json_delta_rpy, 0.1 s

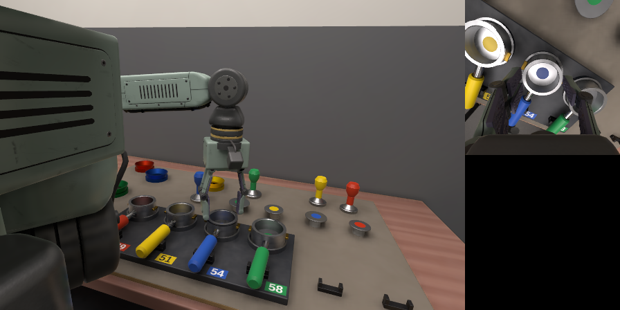R 537 -74 84, 0 0 -100, 52 -85 0, 62. Base. Camera 78 -225 336, 92 27 -27, 30 -95 6

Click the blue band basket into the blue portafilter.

{"arm": {"grip": 0.43}}
